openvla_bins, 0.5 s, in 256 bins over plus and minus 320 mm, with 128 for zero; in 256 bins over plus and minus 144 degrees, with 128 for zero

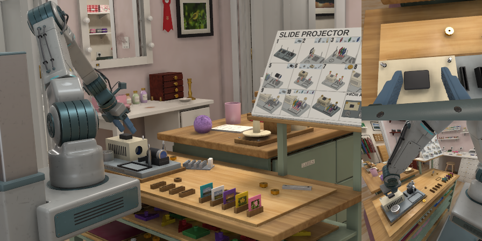R -203 33 2010, 46 72 52, 68 9 -72, 61. Base. Camera 505, -5 -98 -17

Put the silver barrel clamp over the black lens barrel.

165 128 98 127 124 128 187 128 128 128
